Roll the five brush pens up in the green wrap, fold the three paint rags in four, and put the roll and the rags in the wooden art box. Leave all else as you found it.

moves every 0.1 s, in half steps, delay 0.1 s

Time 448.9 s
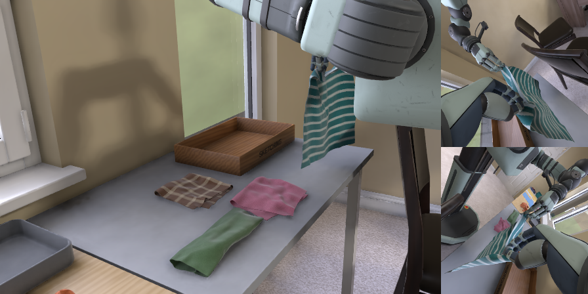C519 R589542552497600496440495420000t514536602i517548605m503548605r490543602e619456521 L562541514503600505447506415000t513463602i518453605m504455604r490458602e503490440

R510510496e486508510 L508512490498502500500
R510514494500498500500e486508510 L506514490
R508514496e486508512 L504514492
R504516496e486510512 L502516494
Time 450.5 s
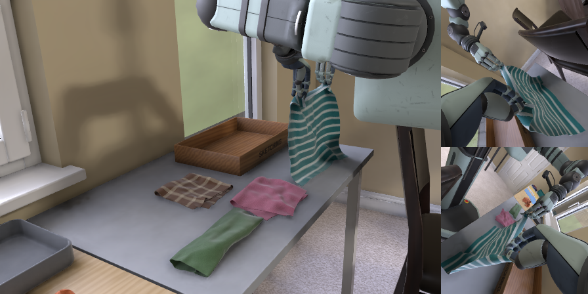C519 R578559561497600496441495419000t514536602i517548605m503548605r490543602e609471535 L550559521503600504446505416000t513463602i518453605m504455604r490458602e500501441

R482506511 L480506511
R488502504 L486504506
R494498500502500502500
hold
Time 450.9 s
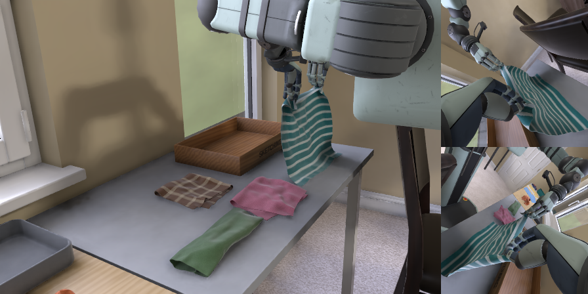C519 R573561564497600496441495419000t514536602i517548605m503548605r490543602e608474537 L546561525503600504446505416000t513463602i518453605m504455604r490458602e501501441

hold
hold
hold
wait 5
R498506500 L496504500e502514504
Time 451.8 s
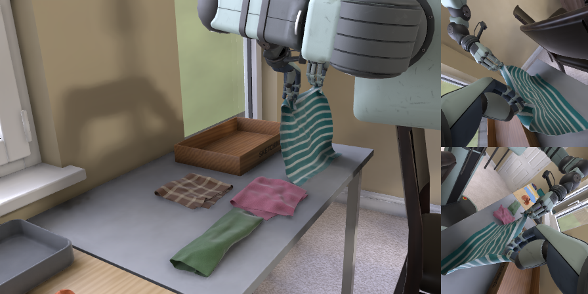C519 R573561564496600497441495419000t514536602i517548605m503548605r490543602e608474537 L546561525503600504446505416000t513463602i518453605m504455604r490458602e501501441

R492514502 L490514504
R488522506 L486522506502502500500
R486526508500500502500 L484526508
R484530508 L480530509502502502500
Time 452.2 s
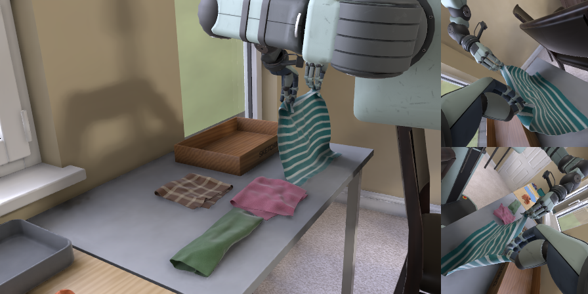C519 R571564566496600497441495419000t514536602i517548605m503548605r490543602e607477539 L544564526503600505446505416000t513463602i518453605m504455604r490458602e501504442

R484532510502500504500 L480534509
R484532508 L480534509502500502500
R484532508502500502500 L482532511504500502500
R482532509504500504500 L482534511504500504500
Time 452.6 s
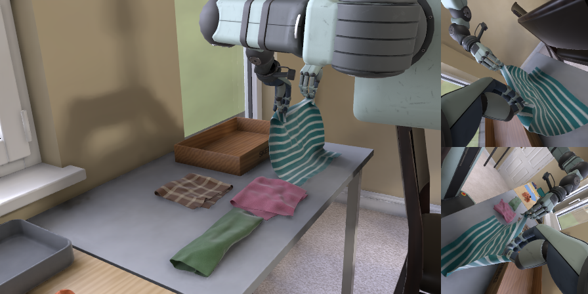C519 R567573569494600497441494419000t514536602i517548605m503548605r490543602e605486543 L539573529501600506445506417000t513463602i518453605m504455604r490458602e501509443

R482534511504500506500 L482534511504500504500
R482534511504500506500 L480534511504500506500
R482534511504500506500 L480536511504500506500
R484534508504500506500 L484536508504500506500
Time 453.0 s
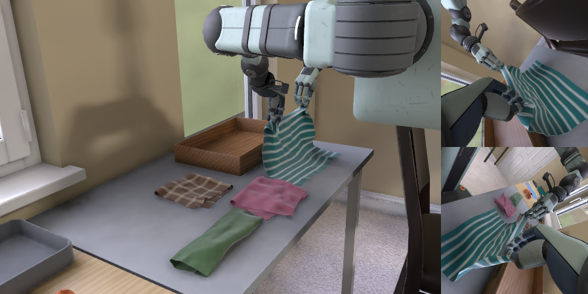C519 R563581572491600499441494419000t514536602i517548605m503548605r490543602e604494545 L534580532498600509445506417000t513463602i518453605m504455604r490458602e503514444

R488536504504502504500 L490536504
R496534498 L498534498502498502500
R506534492502500500500 L506534492
R516532486 L514534486500500500500
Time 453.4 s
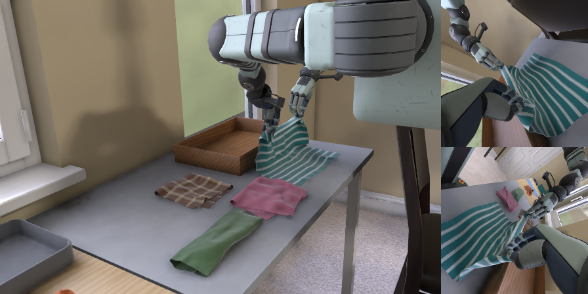C519 R561589573488599501441494420000t514536602i517548605m503548605r490543602e603501546 L532589534496599510445506417000t513463602i518453605m504455604r490458602e505518445

R521532481500500498500 L521534481e504532500
R523532479498500498500 L525530481500500498500
R525530479 L525530479498500496500
R527528477498500498500 L525530477
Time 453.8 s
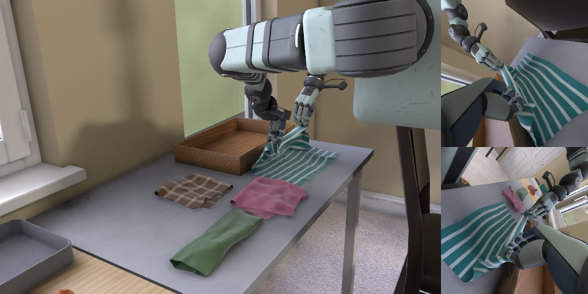C519 R565597570489599501441494419000t514536602i517548605m503548605r490543602e603504547 L537596530497599510445506417000t513463602i518453605m504455604r490458602e505524444

R527526477498500496500 L525528477498500496500
R527524477498498494500 L527526477496500494500
R527522477496498494500 L527524477496502494500
R527520477494500492500 L529520477496502494500
